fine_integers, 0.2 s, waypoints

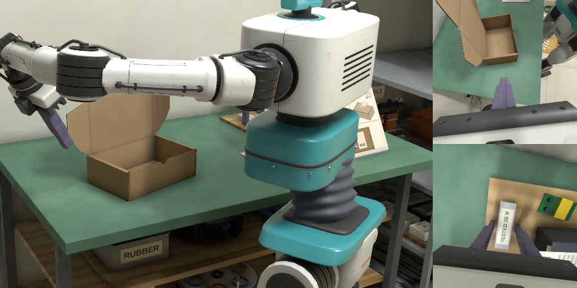R 445 -544 27, 0 0 -100, -41 -91 0, 56. L 508 255 170, -9 -49 -87, -98 18 0, 0. Base. Camera -509 1312 707, 48 -81 -35, -85 -52 4
44524,-54363,2655,-30707,6562,-57,5641,50787,25470,16979,17287,-20759,4571,0,0,0,0

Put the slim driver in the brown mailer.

44523,-54365,2748,-30707,6563,-58,3641,50782,25465,16976,17286,-20759,4570,0,0,2,1
